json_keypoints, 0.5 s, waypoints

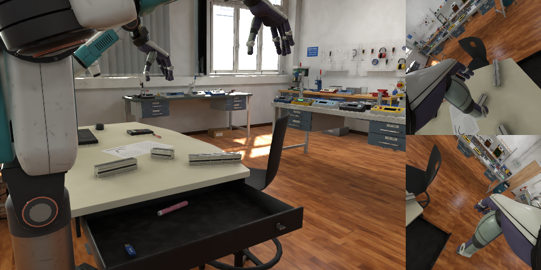R 605 82 532, 0 0 -100, 100 0 0, 93, tips 15 -10 122, 21 103 119, 4 105 123, -13 105 119, -28 101 98. L 440 471 454, 0 -2 -100, -99 -16 1, 84, tips 15 2 122, 21 -96 121, 4 -97 123, -12 -97 120, -28 -96 101. Camera 0 -592 477, 50 84 -21, 86 -51 0
{"right": {"points": [605.2, 81.8, 652.4, 548.4, 81.6, 532.6, 661.5, 82.0, 532.3], "thumb": [14.8, -9.7, 122.0], "index": [21.3, 103.4, 119.1], "middle": [3.9, 105.1, 122.9], "ring": [-12.6, 105.4, 119.5], "little": [-28.4, 101.5, 98.4]}, "left": {"points": [440.1, 474.4, 573.5, 388.4, 463.4, 453.9, 490.7, 479.5, 453.1], "thumb": [15.0, 1.9, 122.1], "index": [21.2, -96.4, 121.1], "middle": [4.0, -97.0, 122.9], "ring": [-12.5, -97.1, 119.6], "little": [-28.4, -96.2, 101.3]}}

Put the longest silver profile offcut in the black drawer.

{"right": {"points": [603.2, 82.0, 653.5, 546.6, 82.0, 533.6, 659.7, 82.0, 533.5]}, "left": {"points": [504.0, 465.3, 485.1, 470.2, 437.2, 365.4, 546.3, 478.8, 365.5], "thumb": [15.1, -6.6, 122.1], "index": [21.2, -87.8, 123.2], "middle": [4.0, -88.5, 123.0], "ring": [-12.5, -88.2, 119.6], "little": [-28.2, -90.3, 104.0]}}
